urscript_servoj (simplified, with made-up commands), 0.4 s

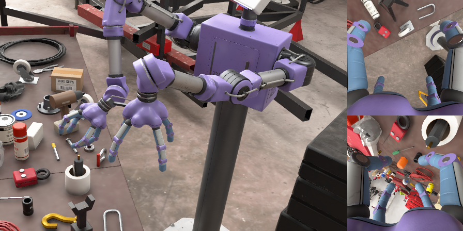R joints -48 148 123 48 -55 74, 558 -469 280, 54 -42 -73, 61 79 -1, 92, tips 0 -56 179, 56 0 179, 0 56 179, -56 0 179. L joints 87 -22 28 113 154 -157, 737 -13 542, 0 0 -100, -38 -93 0, 195, tips 0 110 179, 110 0 179, 0 -110 179, -110 0 179. Camera 1694 572 1359, -76 -39 -52, -51 85 11
right: servoj([-0.8401, 2.5792, 2.1415, 0.8327, -0.9628, 1.3001])
right: rq_move(135)
right: set_thumb([0.000, -0.056, 0.179])
right: set_index([0.056, 0.000, 0.179])
right: set_middle([0.000, 0.056, 0.179])
right: set_ring([-0.056, 0.000, 0.179])
left: servoj([1.5135, -0.3766, 0.4932, 1.9741, 2.6939, -2.7345])
left: rq_move(0)
left: set_thumb([0.000, 0.110, 0.179])
left: set_index([0.110, 0.000, 0.179])
left: set_middle([0.000, -0.110, 0.179])
left: set_ring([-0.110, 0.000, 0.179])

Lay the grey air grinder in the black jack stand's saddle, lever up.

right: servoj([-0.8501, 2.5808, 2.1334, 0.8856, -0.8967, 1.3612])
right: rq_move(136)
right: set_index([0.055, 0.000, 0.179])
right: set_middle([0.000, 0.055, 0.179])
right: set_ring([-0.055, 0.000, 0.179])
left: servoj([1.5133, -0.3764, 0.4936, 1.9749, 2.6938, -2.7344])
